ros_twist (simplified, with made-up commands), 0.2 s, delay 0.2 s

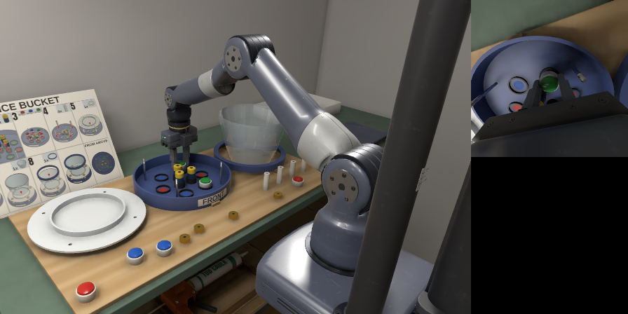R 675 -25 50, 0 0 -100, 1 -100 0, 35. Base. Camera -206 607 583, 64 -64 -42, -69 -72 4

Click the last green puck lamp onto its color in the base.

twist: {linear: {x: -0.002, y: 0.001, z: -0.024}, angular: {x: -0.02, y: -0.01, z: 0.00}}
gripper: {position: 0.026}
cmd_vel: {linear: {x: 0.000, y: 0.000}, angular: {z: 0.00}}
